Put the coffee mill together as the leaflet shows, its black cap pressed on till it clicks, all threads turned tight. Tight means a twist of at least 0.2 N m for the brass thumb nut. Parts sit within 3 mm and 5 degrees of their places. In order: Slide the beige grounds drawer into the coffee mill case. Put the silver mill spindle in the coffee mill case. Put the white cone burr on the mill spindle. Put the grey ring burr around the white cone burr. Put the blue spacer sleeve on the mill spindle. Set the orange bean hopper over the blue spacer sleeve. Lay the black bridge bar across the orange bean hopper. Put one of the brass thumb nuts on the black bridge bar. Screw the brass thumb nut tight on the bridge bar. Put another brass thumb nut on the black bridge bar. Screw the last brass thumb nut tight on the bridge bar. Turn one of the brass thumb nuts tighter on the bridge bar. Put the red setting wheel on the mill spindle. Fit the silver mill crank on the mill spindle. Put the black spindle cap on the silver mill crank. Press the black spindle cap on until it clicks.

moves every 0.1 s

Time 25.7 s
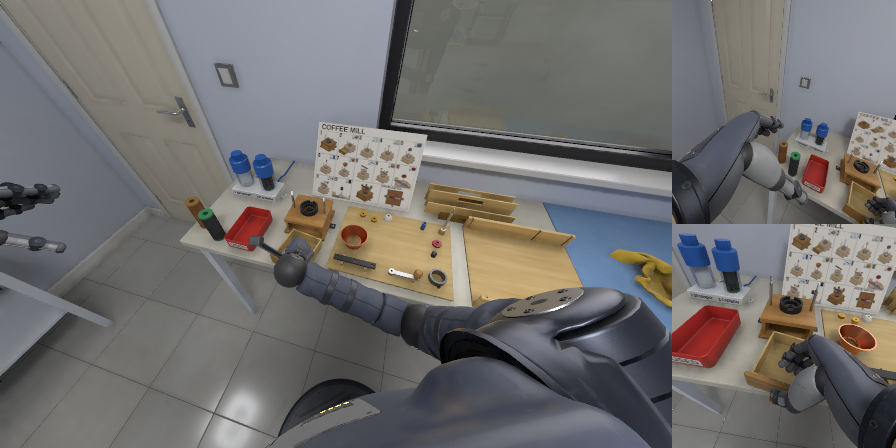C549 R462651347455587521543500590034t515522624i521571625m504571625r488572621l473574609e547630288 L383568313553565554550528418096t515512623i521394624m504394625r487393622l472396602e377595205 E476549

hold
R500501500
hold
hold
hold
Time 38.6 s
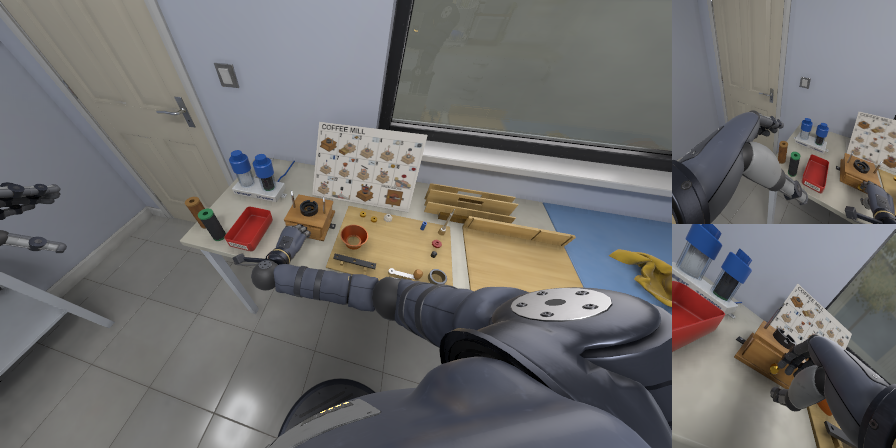C549 R466654366514584552522446581032t515522625i520574627m504563623r488565620l473569609e533621301 L383569313553565554550528418096t515512623i521394624m504394625r487393622l472396602e377595205 E476549

Rt500468499i495532498m502477461r503471464l506471479
Rt500470497i497527496m500487458r502478454l506470460
Rm500495475r501491462l502484459
Ri498508497m501501490r500500482l501497474
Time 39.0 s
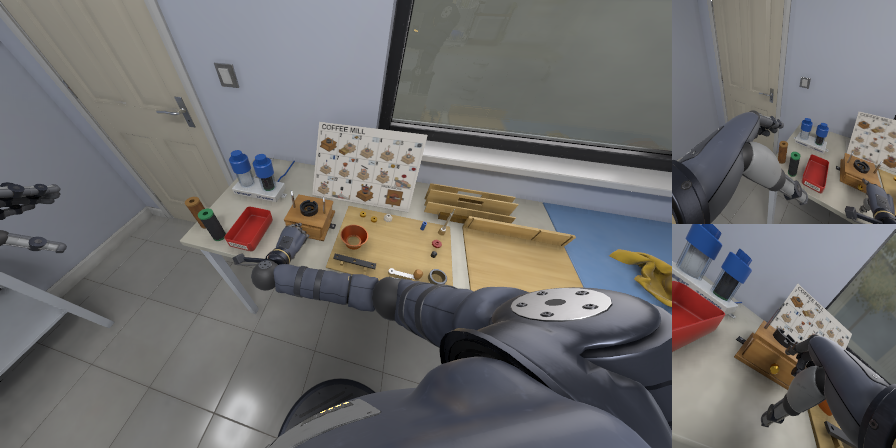C549 R466654366514584552522446581070t515489623i517604625m505544579r490539571l479538567e532621301 L383569313553565554550528418096t515512623i521394624m504394625r487393622l472396602e377595205 E476549

Rm501499495r500502494l500502488
Rm501500496r500501496l500501496
Rr500501497l500500498e499504495
Rr500500498l500500499e497509485
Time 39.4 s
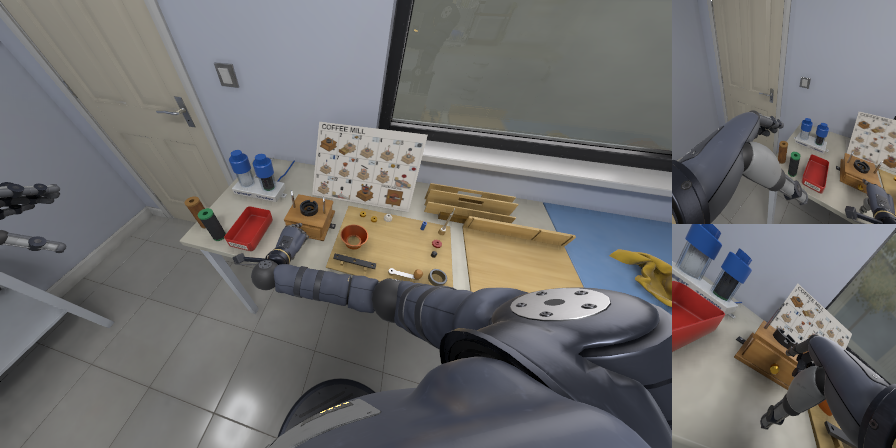C549 R466654366514584552522446581070t515488623i515601625m506544575r490540566l478539560e532622300 L383568313553565554550528418096t515512623i521394624m504394625r487393622l472396602e377595205 E476549

Re494511477
Re492511474
R500500500e491510474
Re490508474
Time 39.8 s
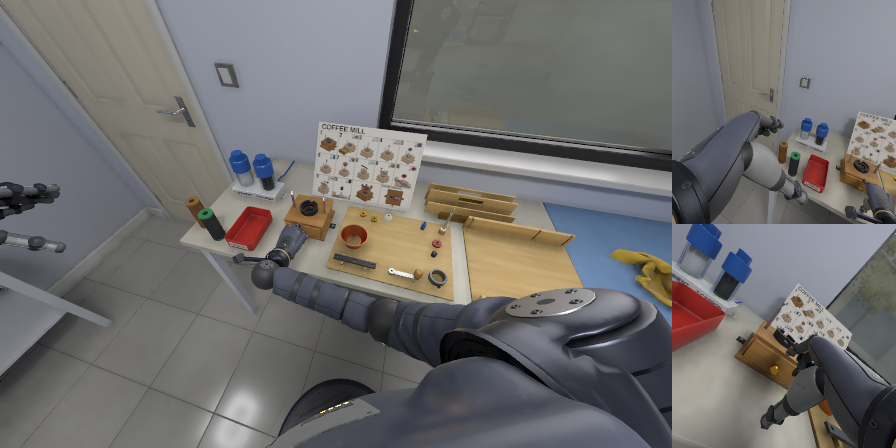C549 R466654366514584552522446581070t515488623i515601625m506544575r490540566l478539560e529626290 L383568313553565554550528418096t515512623i521394624m504394625r487393622l472396602e377595205 E476549

Re490505478
hold
hold
hold
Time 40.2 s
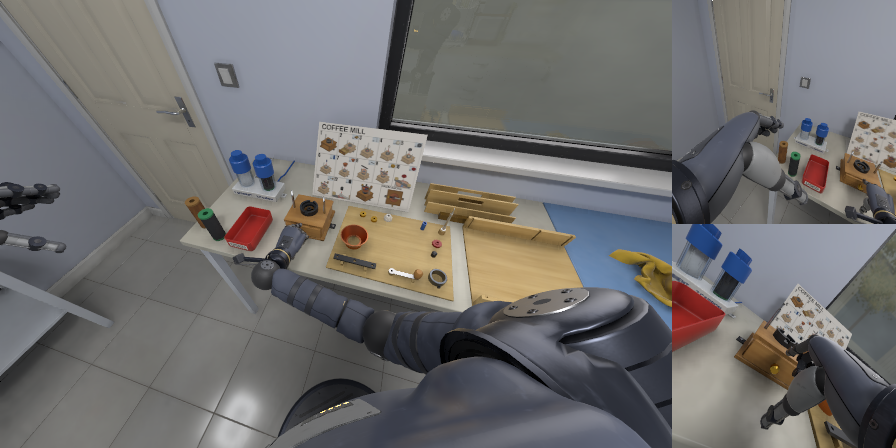C549 R466654366514584552522446581070t515488623i515601625m506544575r490540566l478539560e527628284 L383568313553565554550528418096t515512623i521394624m504394625r487393622l472396602e377595205 E476549

R521492503498500501500t501503501i500498500e522504508
R542484506496500502500t501511501i500489500e541506511
R550481508494500502500t500511501i500490500e549503515
R550482507494500502500t500513500e542502508
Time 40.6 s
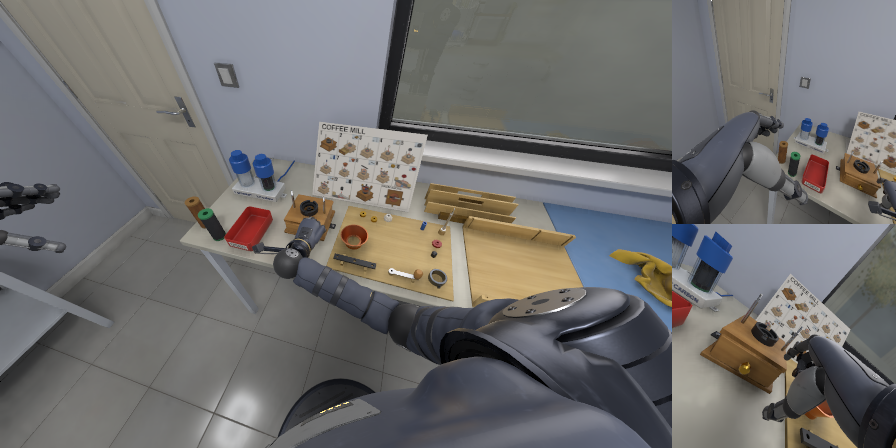C549 R483648369512588547523452584054t515498624i515590626m506544575r490540566l478539560e541629288 L383568313553565554550528418096t515512623i521394624m504394625r487393622l472396602e376595205 E476549

R548482507494500501500t500512500i500492499
R547482507494501501500t500513500i500489500
R547481507494501501500t500513500i500488500
R549482507494500501500t500512500i500488500
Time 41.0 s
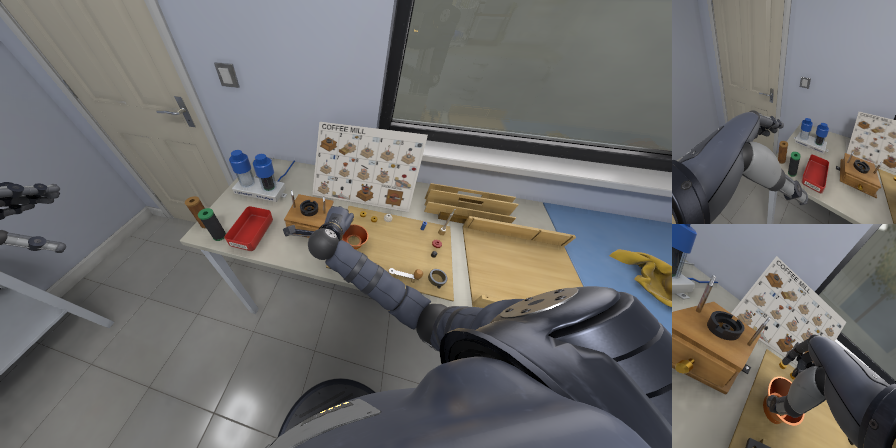C549 R504640371510592538525460588033t515513624i515579626m506544575r490540566l478539560e557629289 L383568313553565554550528418096t515512623i521394624m504394625r487393622l472396602e377595205 E476549

R549482508495500502500t500510500i500488500e536493504
R549482507495501502500t500509500i500488500e535491505
R548482507494501501500t500509500i500495500e532490504
R547482507494500501500t500499500i500498500e531489503
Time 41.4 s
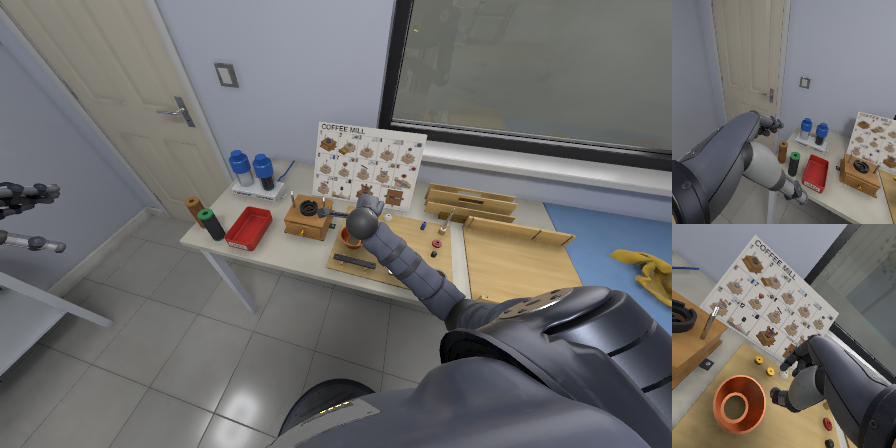C549 R525632374508595530526469591016t515524624i515567626m506544575r490540566l478539560e572626290 L383568313553565554550528418096t515512623i521394624m504394625r487393622l472396602e377595205 E476549

R547481507494500501500t500508498i501489497m500500498r500500499l501500499e531487503
R548482507494501501500t500502500i500498500m499500500r501500500l501500500e531486502
R549483508495501502500t500504500r500500501
R549484508494500502500i500501500m500500501r500500501
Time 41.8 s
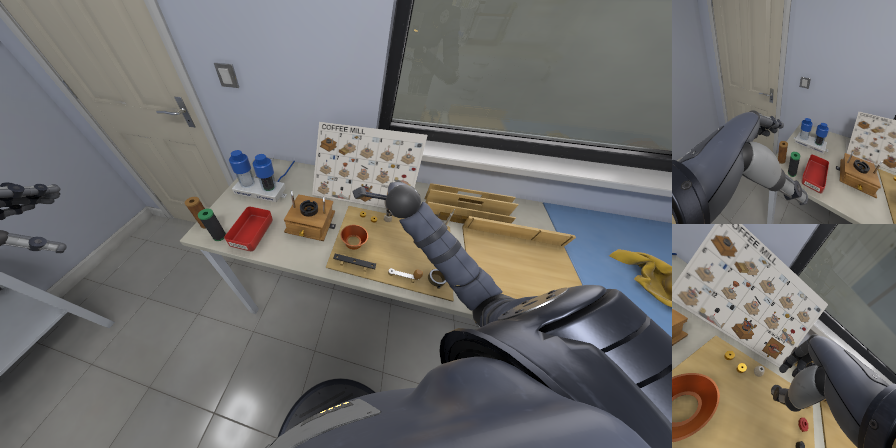C549 R546625377506597522527477594012t515527624i516564625m506544574r490540566l479539560e585620290 L383569313553565554550528418096t515512623i521394624m504394625r487393622l472396602e377595205 E476549

R549486507494500501500t501513497i502487496m500500498r499500498l500500498
R550488507494501501500t500501500i499501500m501500500r500500499l499500500
R550491508494501501500t500505499i500497500m500500499r500500499l500500499
R551493508494500501500t499494501i498509502m500500501r500500501l500500501
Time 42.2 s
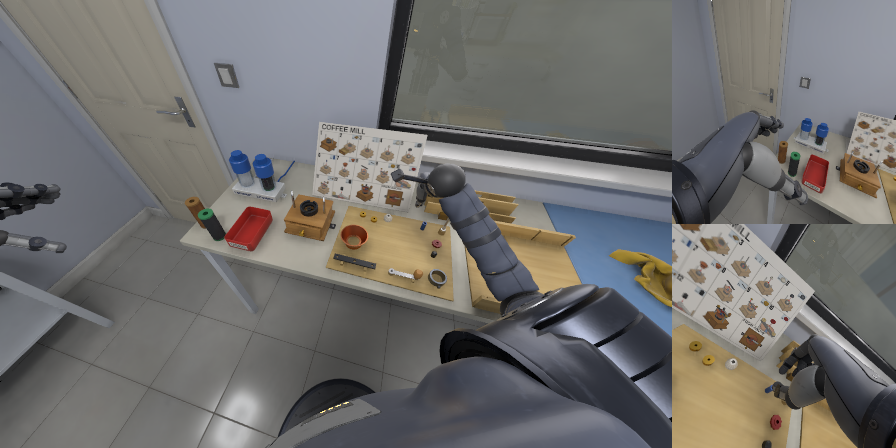C549 R568620380504599513528487595005t515532623i516560624m506544574r490540565l478539559e596613290 L383569313553565554550528418096t515512623i521394624m504394625r487393622l472396602e377595205 E476549

R551495508495500502500
R551497507495501502500t500496501i499505501
R551499507494501501500
R549501507495500501500
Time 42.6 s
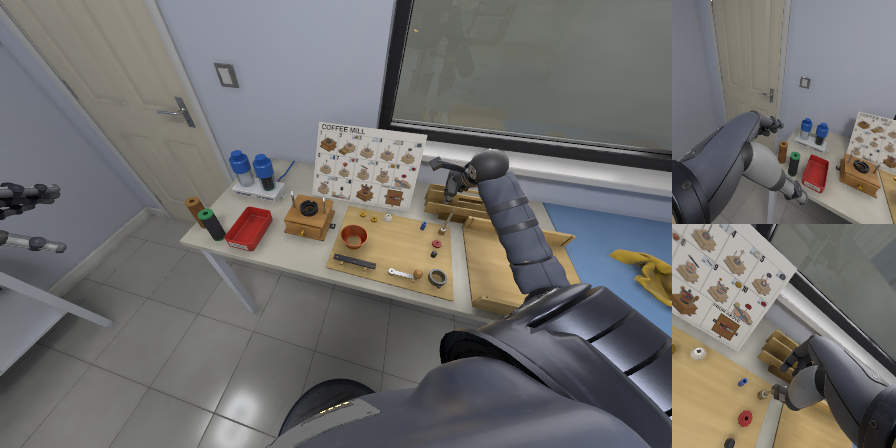C549 R590619383501600504528496596011t515528624i515565625m506544574r490540566l479539560e604608288 L383569313553565554550528418096t515512623i521394624m504394625r487393622l472396602e377595205 E476549

R541506506496500501500
R530512505497500500500
R515516503498500500500
R504516501
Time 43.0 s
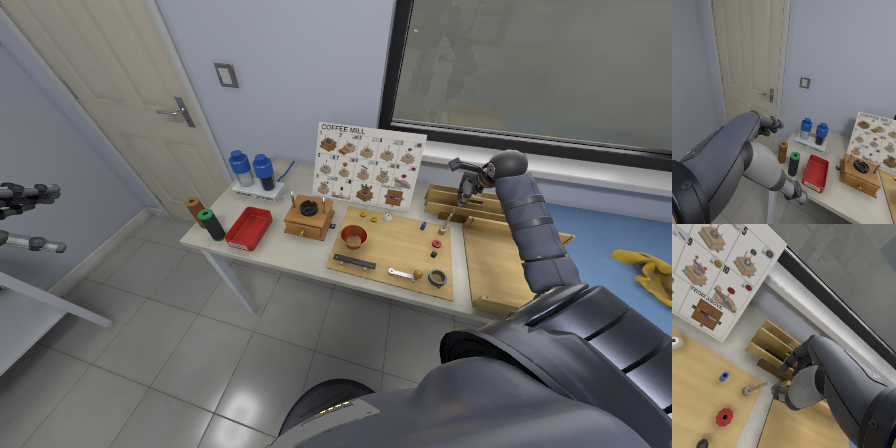C549 R601624385499600500528500596011t515528624i515565625m506544574r490540566l479539560e606605287 L383568313553565554550528418096t515512623i521394624m504394625r487393622l472396602e377595205 E476549

R499512499
R499506499
R500502500
hold
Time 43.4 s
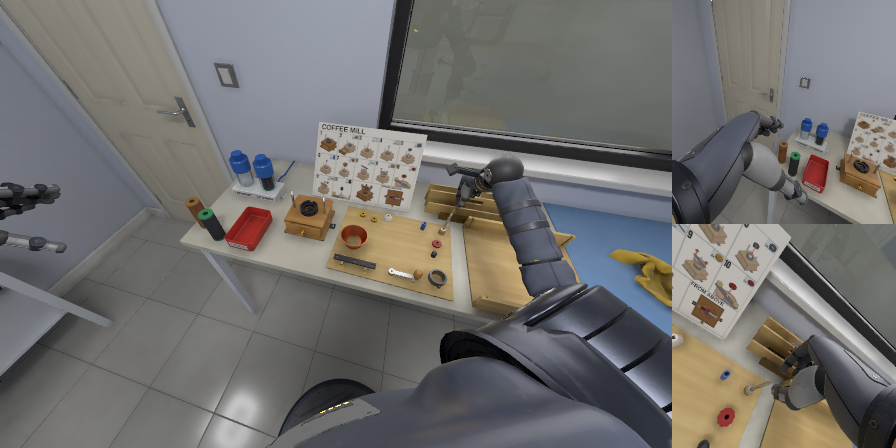C549 R601627385500600500528500596011t515528624i515565625m506544574r490540566l479539560e606607286 L383569313553565554550528418096t515512623i521394624m504394625r487393622l472396602e377595205 E476549

R500500500
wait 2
R500508499
R500516498
R500518499
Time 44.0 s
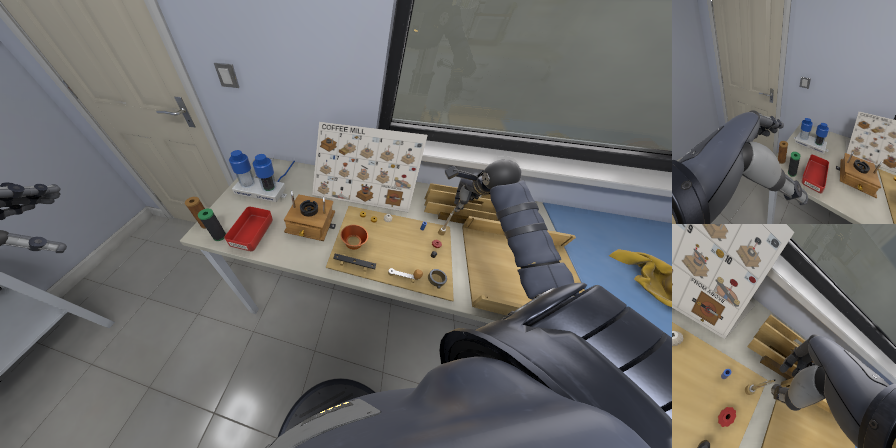C549 R601630384500600500528500596011t515528624i515565625m506544574r490540566l479539560e605608285 L383569313553565554550528418096t515512623i521394624m504394625r487393622l472396602e377595205 E476549

R500515500500501500500t500503500i500497500e500503496
R500513500t500505499i501495499
R500512500t500503500i500498500
R500510500t500503499i500497499
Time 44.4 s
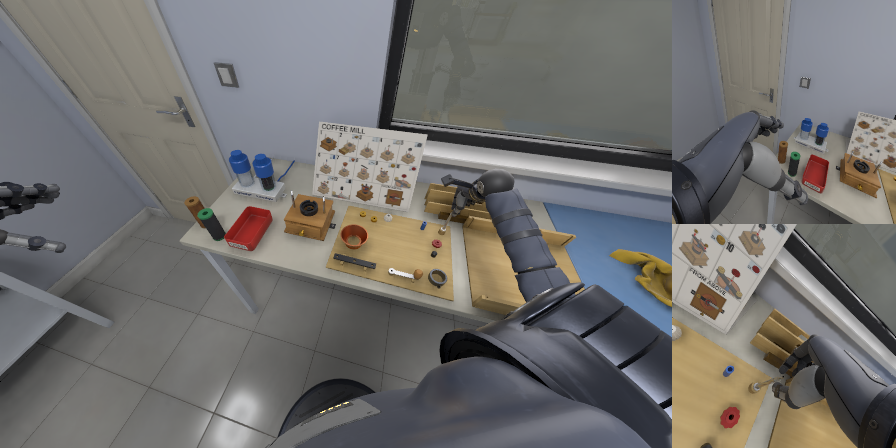C549 R601636384500600500529500596006t515532624i516562625m506544574r490540566l479539560e605609284 L383568313553565554550528418096t515512623i521394624m504394625r487393622l472396602e377595205 E476549

R500506499t500500501i500501501
R500503499t500502499i500497499
Rt500506498i501493498m500500497r500500498l500500498
Rt500499500i500501500m500500501r500501500l501500500
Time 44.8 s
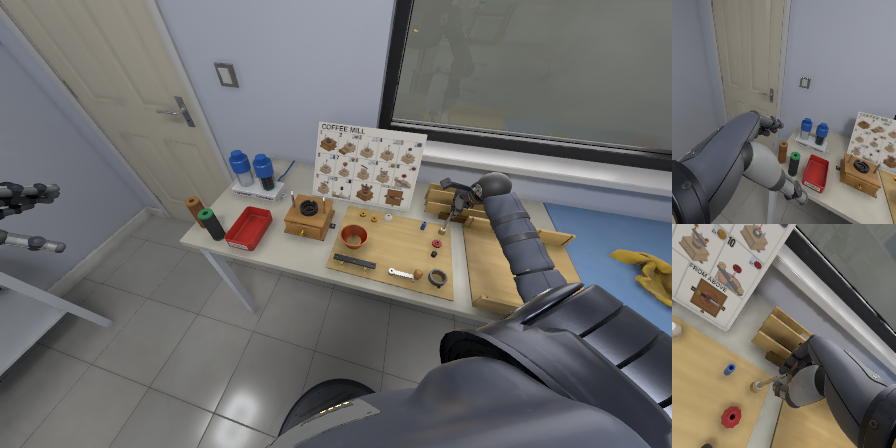C549 R601638384500600500529500596002t515534623i516559624m506544574r490540566l478539559e604610283 L383568313553565554550528418096t515512623i521394624m504394625r487393622l472396602e377595205 E476549

Rt500501501i500499501m500500501r500500501
Ri500500502r500500501l500500501
Rt500502501
Rt500504500i501495500
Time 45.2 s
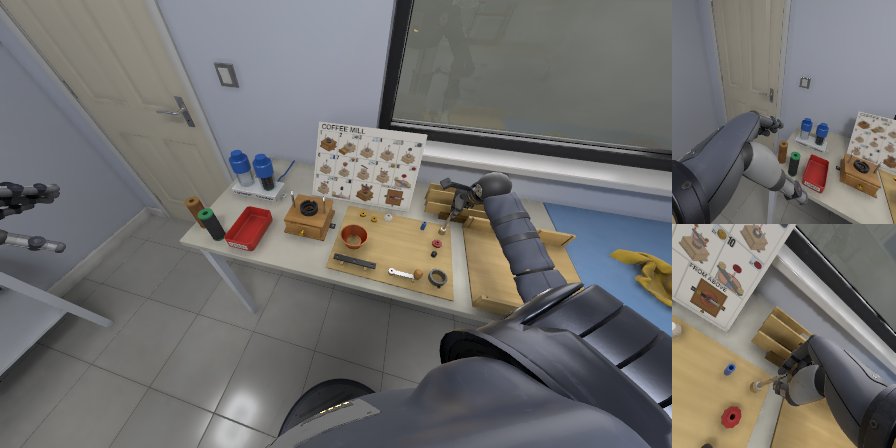C549 R601638384500600500529500596001t515535624i516558626m506544574r490540566l479539559e604610283 L383568313553565554550528418096t515512623i521394624m504394625r487393622l472396602e377595205 E476549

Rt500505500i501493500
Rt500505500
Rt500501500i500498499
Rt501505498i501494498m500500499r500500499
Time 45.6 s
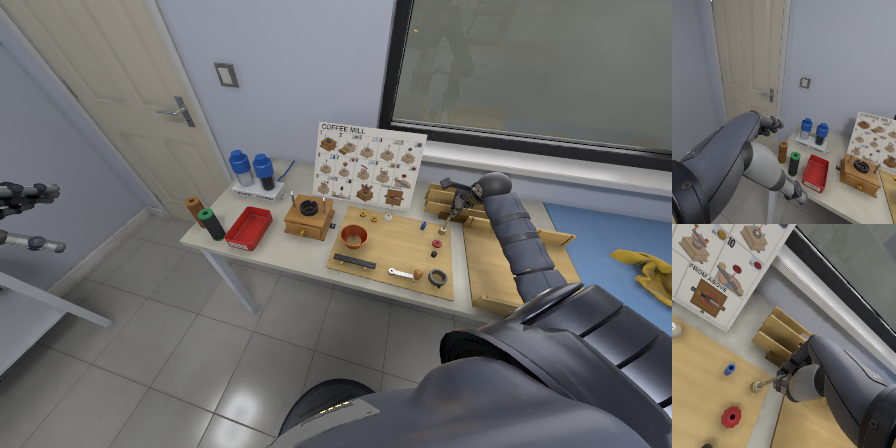C549 R601638384500600500529500596000t515537625i517554626m506544574r490540566l478539560e604610283 L383568313553565554550528418096t515512623i521394624m504394625r487393622l472396602e377595205 E476549

Rt501509496i501490496m500500497r500500497l501500497
Rt501512495i502488495
Rt501511496m500500497r500500497
Rt501512496i502489496m500500497r500500497l501501497
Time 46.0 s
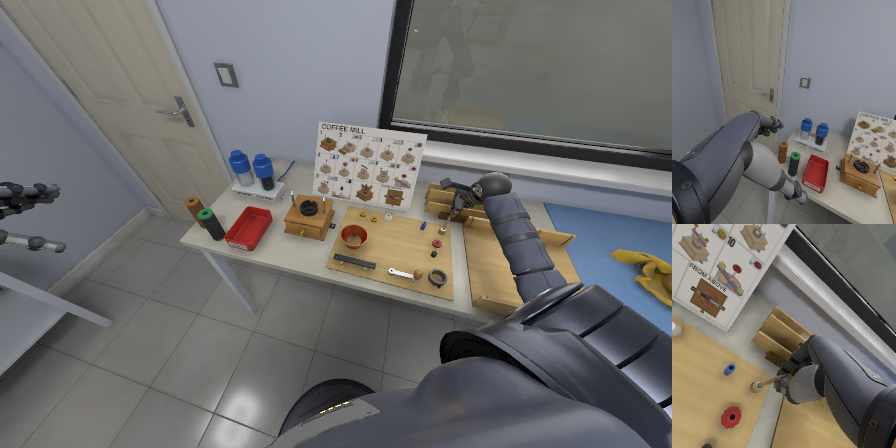C549 R601638384500600500529500596000t515538624i517553625m506544571r490540563l479539557e604610283 L383568313553565554550528418096t515512623i521394624m504394625r487393622l472396602e377595205 E476549

Rm500500497
R500498500m500500497r500500497
R500492500m500500497r500500497l500500498
R500485500
